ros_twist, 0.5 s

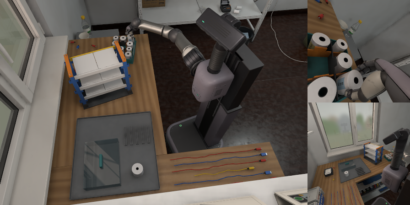R 285 -742 80, 0 0 -100, 19 -98 0, 44, tips 13 10 104, 21 66 105, 5 66 105, -8 36 47. Base. Camera 619 578 1207, -20 -50 -84, -93 37 0

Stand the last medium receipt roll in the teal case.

twist: {linear: {x: 0.000, y: 0.001, z: -0.025}, angular: {x: 0.00, y: 0.00, z: 0.00}}
gripper: {position: 0.029}
thumb: {thumb_x: 0.000, thumb_y: 0.000, thumb_z: 0.000}
index: {index_x: 0.000, index_y: 0.000, index_z: 0.000}
middle: {middle_x: 0.000, middle_y: 0.000, middle_z: 0.000}
ring: {ring_x: 0.000, ring_y: 0.000, ring_z: 0.000}
cmd_vel: {linear: {x: 0.000, y: 0.000}, angular: {z: 0.000}}
